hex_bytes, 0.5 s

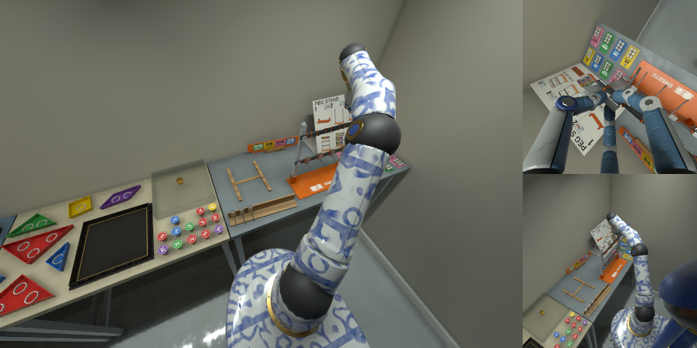R 392 392 675, 50 84 21, -78 54 -31, 12, tips 0 -13 145, 12 6 146, -13 7 146. Base. Head -22 48. Camera 738, 0 74 67, 100 0 0

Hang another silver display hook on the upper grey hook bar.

7D98CB93A7D3802821FFF800800800800800800800800800800800800800800
